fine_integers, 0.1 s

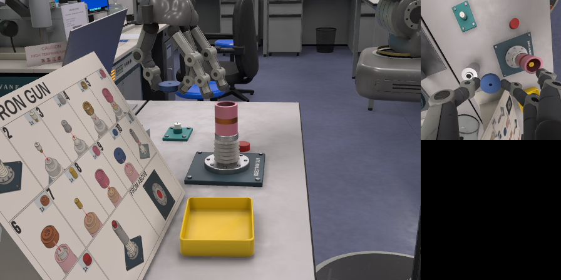R 499 502 183, -1 -1 -100, -98 21 1, 40, tips 0 -34 175, 30 101 174, 0 30 178, -30 102 173. Camera 109 1430 427, 30 -89 -34, -95 -31 -2
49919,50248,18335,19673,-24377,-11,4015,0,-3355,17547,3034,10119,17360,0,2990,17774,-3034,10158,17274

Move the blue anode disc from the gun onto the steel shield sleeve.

54617,50848,16510,19725,-24443,18,2561,0,-2773,17435,3034,9803,17553,0,2014,17532,-3034,9458,17674
